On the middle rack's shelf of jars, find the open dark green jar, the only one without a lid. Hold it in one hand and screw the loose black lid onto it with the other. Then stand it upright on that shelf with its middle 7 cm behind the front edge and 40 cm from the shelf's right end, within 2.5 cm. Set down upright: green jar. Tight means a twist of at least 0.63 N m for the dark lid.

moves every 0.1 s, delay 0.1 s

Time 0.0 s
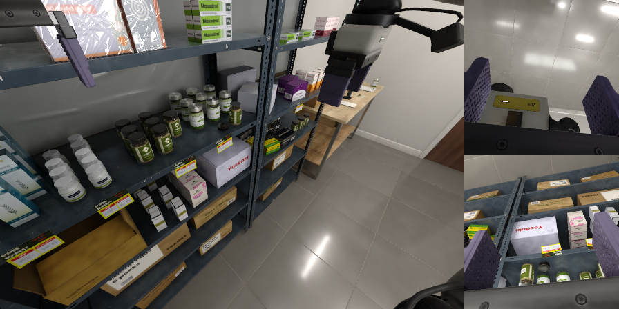C540 R554534337500600500428500430094e616508288 L444519300500600500572500570094e454507226 E456540

hold
B500498499
B500492496
B500483492
B500474488
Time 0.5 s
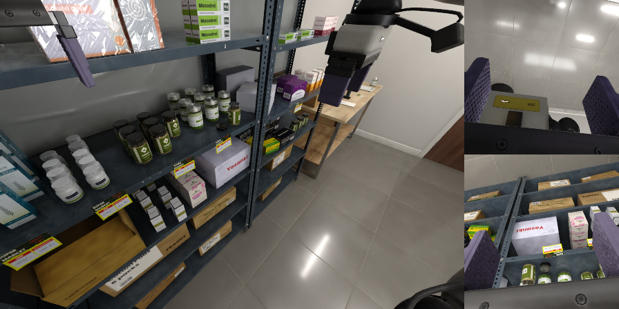C540 R554534337500600500428500430094e616508288 L444519300500600500572500570094e453507226 E456540

B500466484
B501458481
B502451478
B503444475
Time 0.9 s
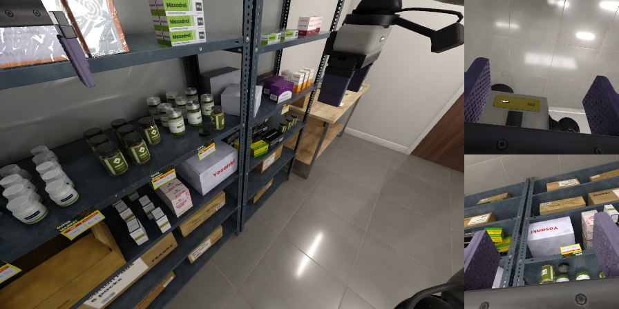C540 R554534337500600500428500430094e614508287 L444519300500600500572500570094e452507224 E456540

B504439471
B505434469
B507431468
B509428467
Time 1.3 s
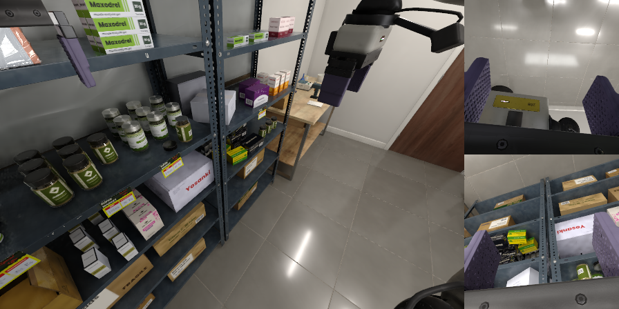C540 R554534337500600500428500430094e613508287 L444519300500600500572500570094e451507223 E456540

B511427466
B513427466
B515428466
B516429467
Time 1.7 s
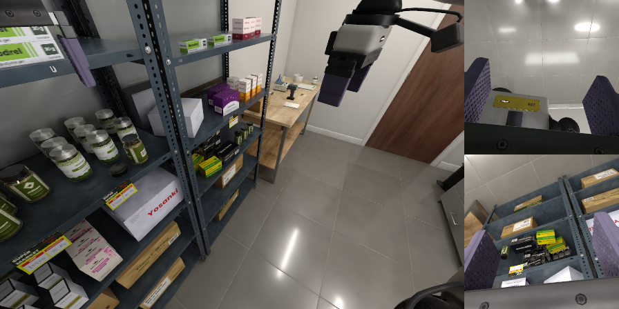C540 R554534337500600500428500430094e616508288 L444519300500600500572500570094e454507226 E456540

B517432468
B518437470
B518443472
B517448474
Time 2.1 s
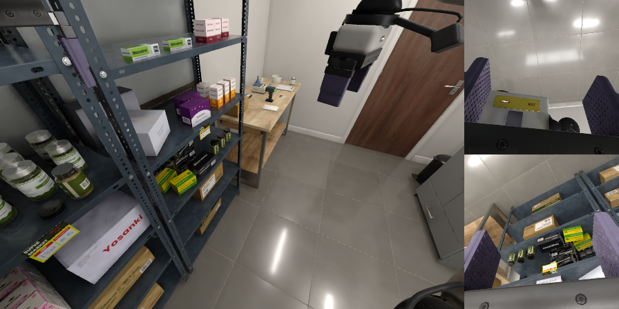C540 R554533337500600500428500430094e614508286 L444519300500600500572500570094e452507223 E456540

B515454477
B514461481
B512469485
B510477488
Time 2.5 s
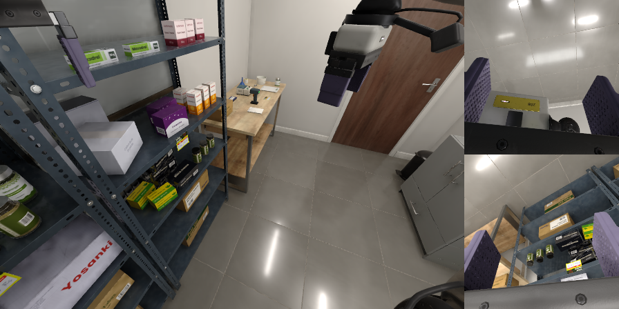C540 R554533337500600500428500430094e615508287 L444519300500600500572500570094e453507224 E456540

B506485492
B503493496
hold
hold
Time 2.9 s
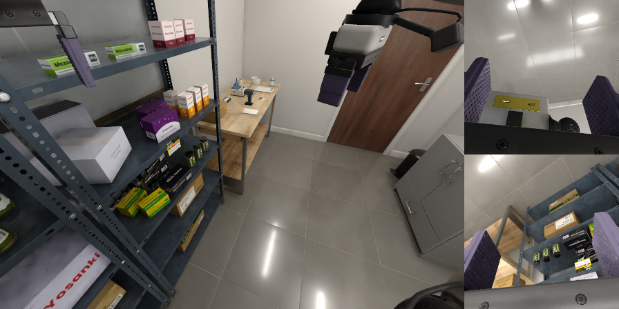C540 R554533337500600500428500430094e616508288 L444519300500600500572500570094e454507226 E456540

hold
hold
hold
hold
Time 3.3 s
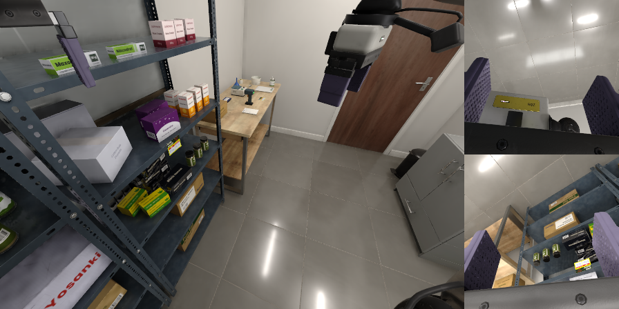C540 R554534337500600500428500430094e616508288 L444519300500600500572500570094e454507226 E456540

E511500
E534499
E567497
E600496
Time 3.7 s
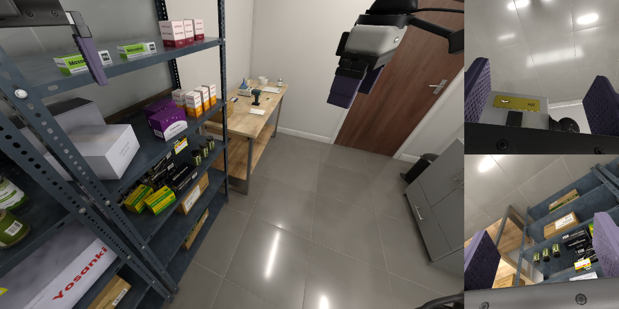C540 R561534333500600500424500436094e620508280 L449519304500600500576500565094e453507230 E460540

E629494
E649494
E659493
E657494
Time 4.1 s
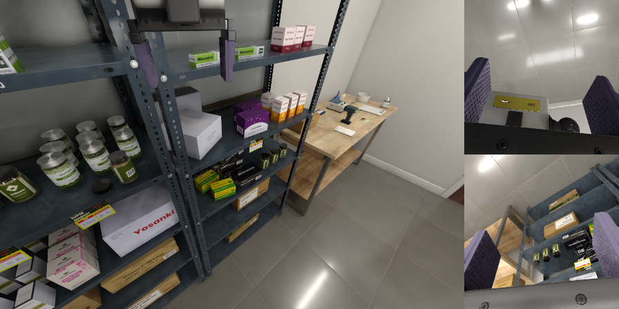C539 R599534297500600500403500474094e630509225 L485519318500600500597500526094e458507250 E485539

E645494
E622495
E591496
E555498
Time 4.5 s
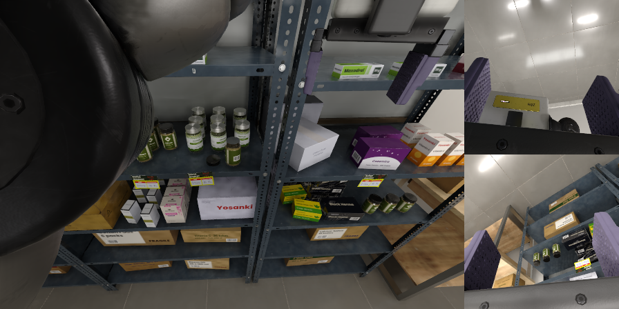C537 R619535220500600500409500541094e598509144 L544520308500600500591500460094e479508272 E524537

hold
hold
hold
hold
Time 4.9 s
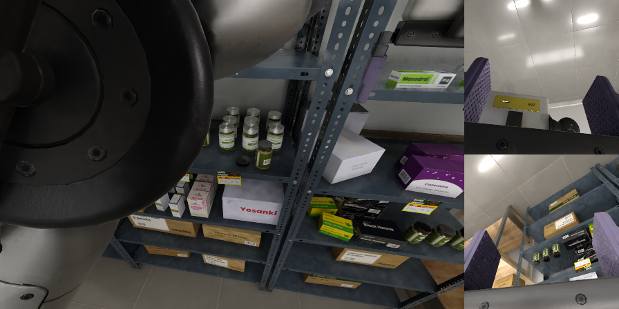C537 R617535204500600500415500553094e585509132 L554520301500600500585500447094e485508274 E532537

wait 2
R499512498505495497486 L491508505500497500478e483494511
R497526497511488493500 L481516510500494500500e465491523
R494542499518481489500 L469524516500491500500e452493534
R492549504522476486500 L464528519500489500500e449497535
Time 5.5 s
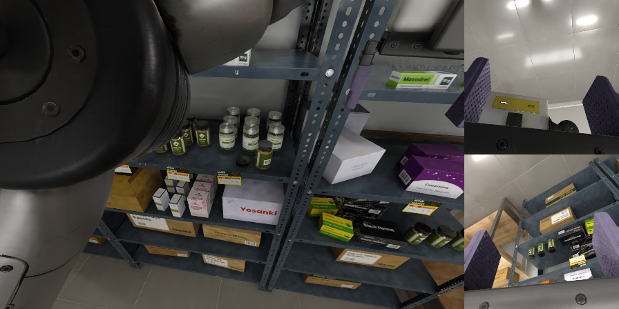C537 R617540203504600507411500546094e587515126 L551523303500600500587500451094e479506279 E532537

R490548514523473485500 L462530520499488500500
R488543522522471484500e522566478 L462530519499488500500e454504528
R486537532522470483500e517553489 L462530520500488500500e456507526
R483532539522469483500e516543497 L461531521500488500500e457507522
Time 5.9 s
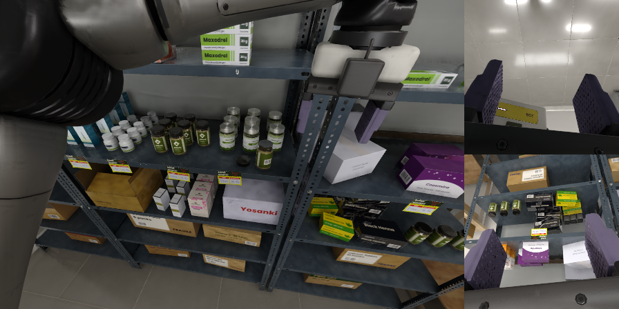C537 R613557207515592538402509517080e597543112 L538533310500600500593500464072e458505292 E532537

R480525548521468481500 L460532521500487500500e458509520
R478518553520468479500 L460532522500487500500e458515522
R476512558519469478500 L461532522500487500500
R474508562517470477500 L461532521500487500500
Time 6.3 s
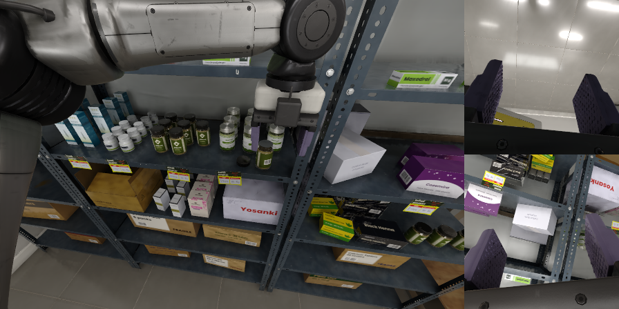C537 R606569224512571569409535480080e606559115 L522547318500600500598500481072e440510301 E532537

R473505562515473477500e546562573 L461531521500488500500
R472503561513477477500e536558581 L462530520500489501500e464523516
R471502560512480476500 L462530520500488501500e465525515
R469502561510481474500 L462532520499487500500e464525512
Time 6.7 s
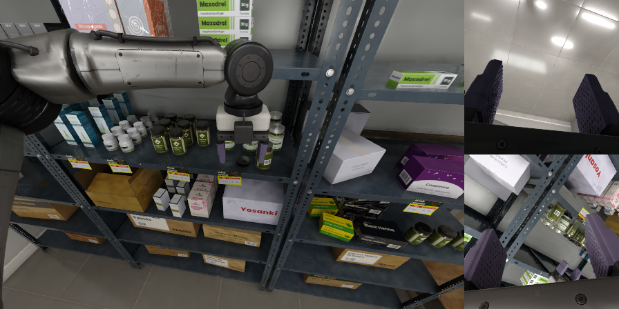C537 R593572252498549587443571458080e623582142 L504561328500600500600500501072e425517307 E532537

R468504561509483473500 L460532521500487500500e463528511
R466505561508484472500 L460533522500488500500
R465508560507486471500 L461532521500488500500e465532508
R465509559506488470500 L462531520500488500500e467531505
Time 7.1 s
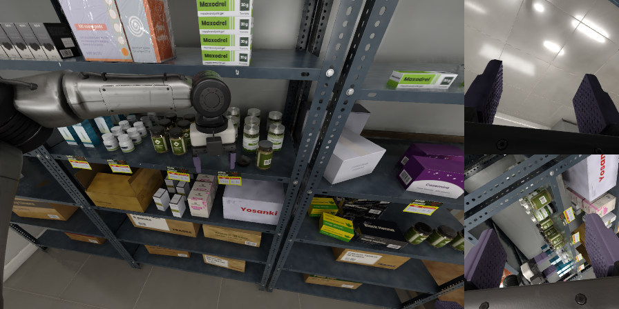C537 R580573277491539592486591460080e627595178 L488575337500600500598500519072e410528312 E532537

R464512557506490469500 L467526517500489500500
R463514556506492467500 L475520513500492500500
R463515554506493466500 L485512508500495500500
R462515554507493464500
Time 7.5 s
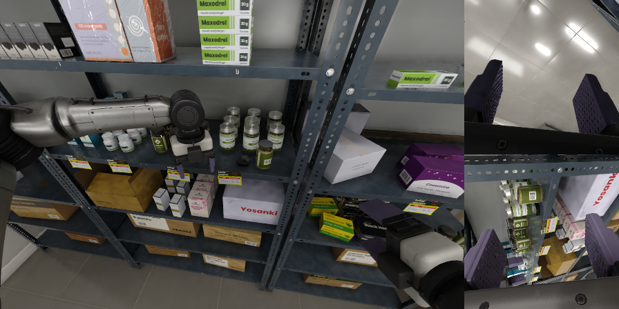C537 R565577301493535594533589470080e620598207 L474585344500600500594500533072e398538313 E532537

R461516552508494462500
R460516550509495460500 L500500500
R459514546511496459500
R460511542512497459500
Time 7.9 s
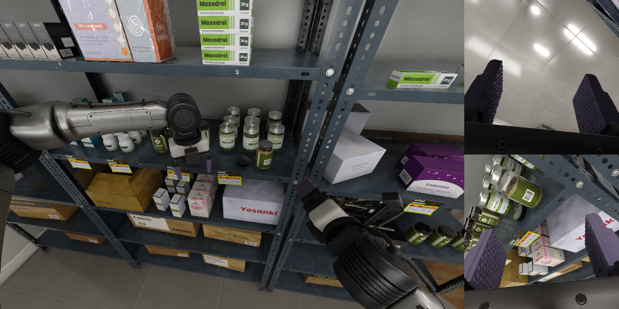C537 R548583323501525597578561484080e608596229 L472587345500600500594500535072e397540313 E532537

R463510540513498462500
R467509540512498466500
R477508542509498475500
R490507546505499486500
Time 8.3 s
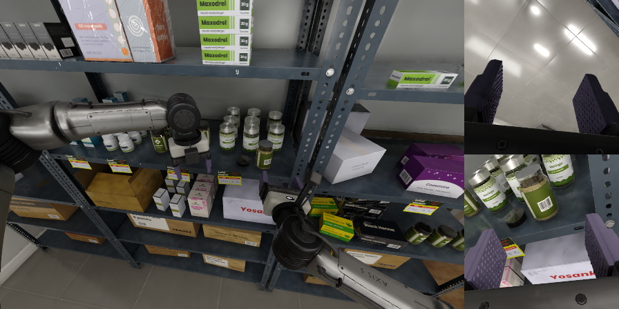C537 R531587340505505600599513494080e594592245 L472587345500600500594500535072e397540313 E532537

R500507543502500495500
R504506535
R506505521
R506503509
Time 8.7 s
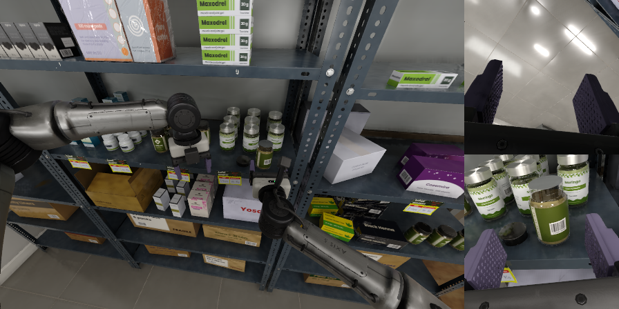C537 R527589357504499600600499496080e583591253 L472587345500600500594500535072e397540313 E532537

R505502502
hold
hold
hold
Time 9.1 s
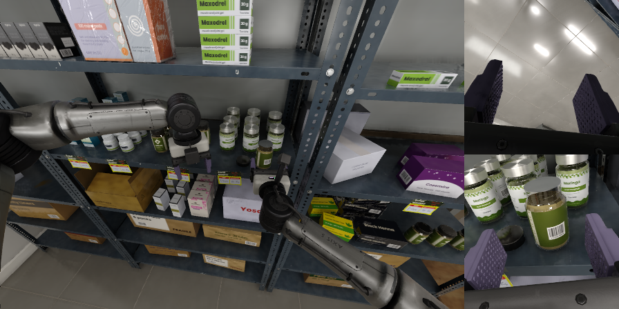C537 R528590359504500600600500496080e582591253 L472587345500600500594500535072e397540313 E532537

hold
hold
R501500501
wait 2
R500501501
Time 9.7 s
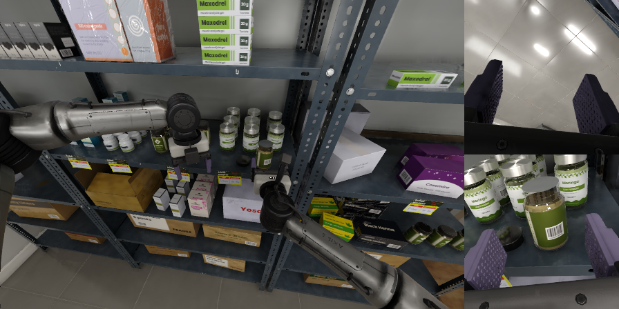C537 R529590360504500600600500496080e582591253 L472587345500600500594500535072e397540313 E532537

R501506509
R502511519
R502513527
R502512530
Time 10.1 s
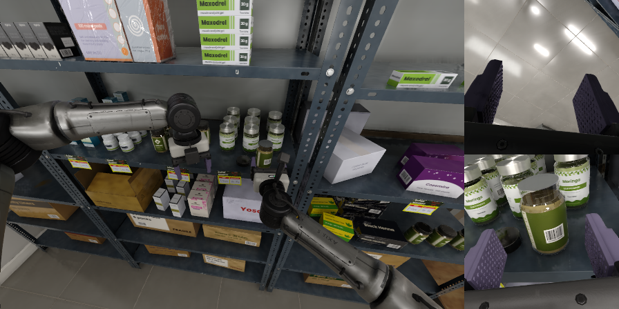C537 R529592365504500600600500496080e580592254 L472587345500600500594500535072e397540313 E532537

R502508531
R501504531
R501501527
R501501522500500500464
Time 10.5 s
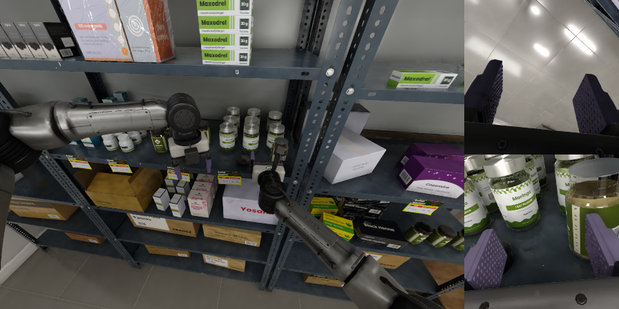C537 R530595378504500600600500496080e569593259 L472587345500600500594500535072e397540313 E532537

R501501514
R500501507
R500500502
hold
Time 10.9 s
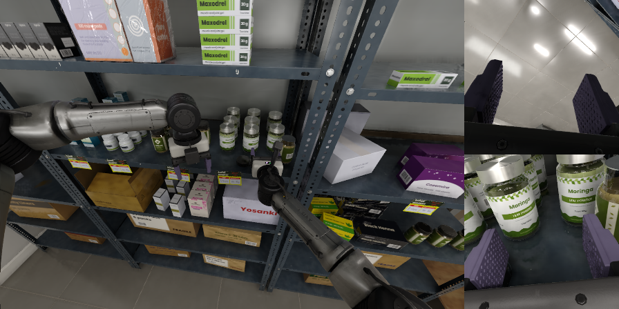C537 R530596383504500600600500496071e562592262 L472587345500600500594500535072e397540313 E532537

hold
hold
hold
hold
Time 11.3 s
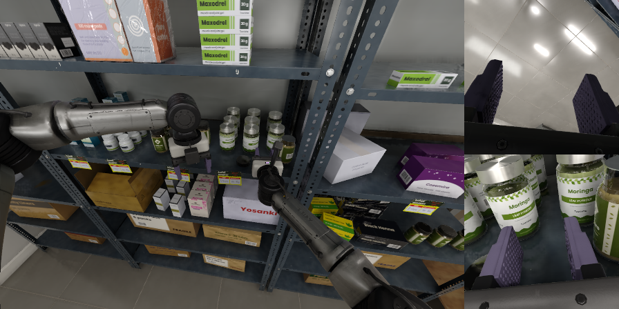C537 R530596383504500600600500496044e562592262 L472587345500600500594500535072e397540313 E532537

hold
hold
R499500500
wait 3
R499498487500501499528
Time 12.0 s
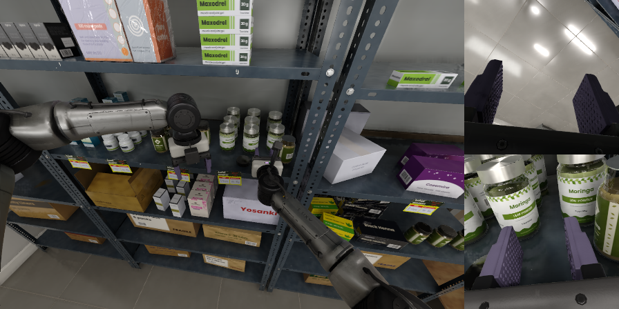C537 R530596383504500600600500496044e562592262 L472587345500600500594500535072e397540313 E532537

R499497472500503499500 L500501501
R500496458500504500500 L503506510
R500495451500505500500 L507511521e513508510
R507493447500509500500 L517514531e525511516
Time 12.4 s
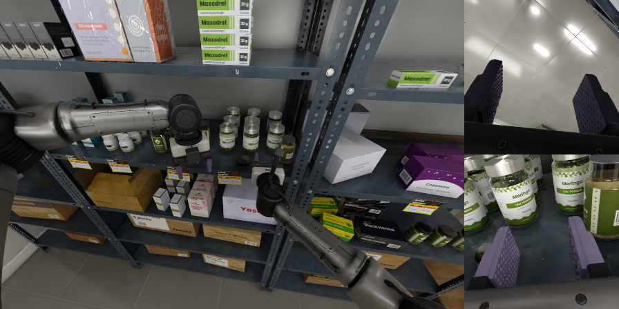C537 R530594370509500600600500491056e571593259 L473588347500600500594500535072e398540313 E532537

R516493446500514500500 L529514534500501500500
R528492447500519500500e528501483 L539512534
R537492449500522500500e525500484 L544509532
R545493453500524500500e523500484 L546508531
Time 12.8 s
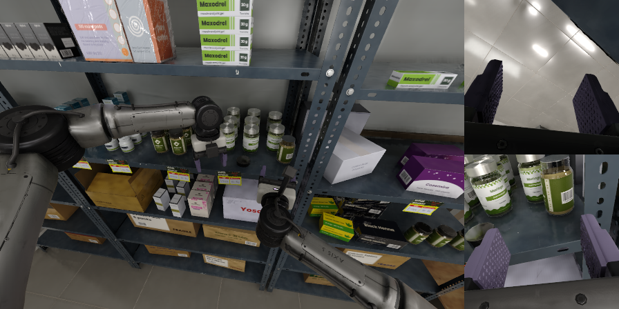C537 R538592348529500596596499471072e584595251 L485594361500600499594500534072e412543320 E532537

R551495456500524500500 L547507531
R555497460500523500500 L546507531501500500500
R557499463500522500500 L543507529
R555500465500521500500 L535506523
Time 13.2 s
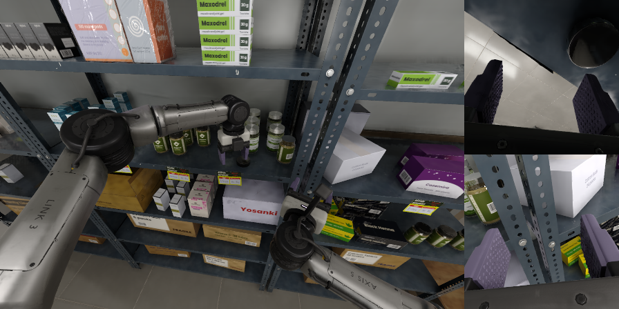C537 R558590331558500582582499442072e594595244 L504597374500600499594500534072e436547324 E532537

R551500468500519500500 L525504517
R540499475501515500500 L513502509
R529499482501511500500
R515500490
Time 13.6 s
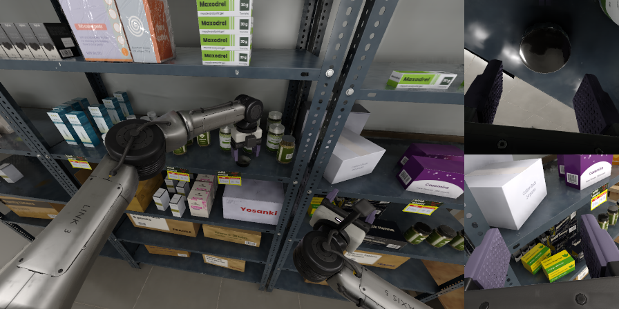C537 R577590319575500566566499425072e603596235 L513598379500600500594500534072e452552324 E532537

hold
hold
hold
L499509506
L498519512500499500500
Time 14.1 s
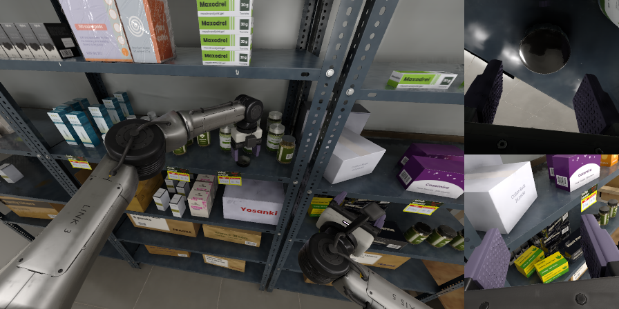C537 R579590317577500564564500423072e604596233 L512598380500600500594500534072e452552324 E532537

L498524510e507512501
L499520504500500500466
L500513501
L500506500
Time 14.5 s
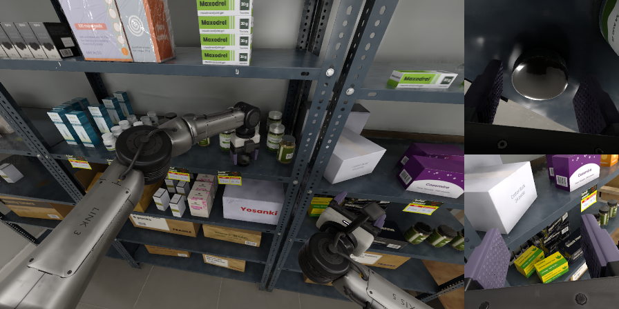C537 R579590317577500564564500423072e604596233 L512605383500600500594500535072e455556325 E532537

hold
hold
L500500500
hold
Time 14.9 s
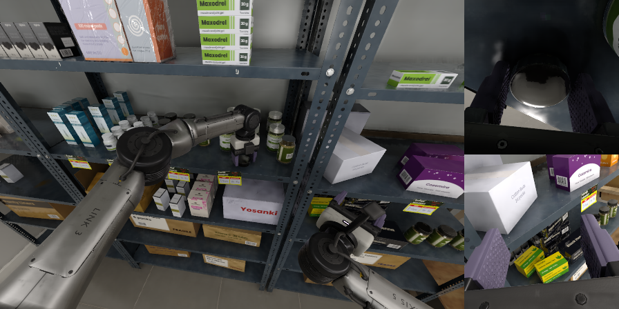C537 R579590317577500564564500423072e604596233 L512608383500600500594500535056e454557325 E532537

hold
hold
L500491497
L500482491500498500500
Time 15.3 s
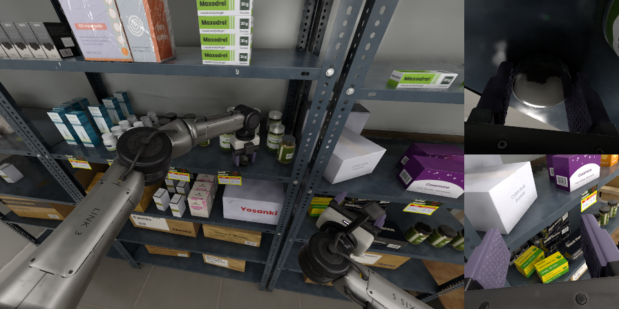C537 R579590317577500564564500423072e604596233 L512607383500600500594500535054e454557325 E532537

L503481477500494500500
L505487462500489500500
L507492452500485500500e475475496
L508493449500483500500
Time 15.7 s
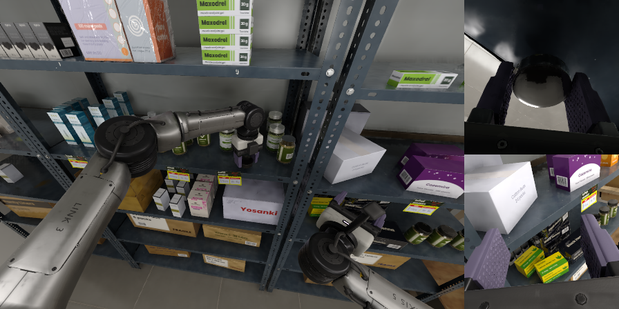C537 R579590317577500564564500423072e604596233 L513601372500600501589500545054e448551324 E532537

L510493450499480500500
L512493453499478500500
L513493456499476500500
L513494460499477500500
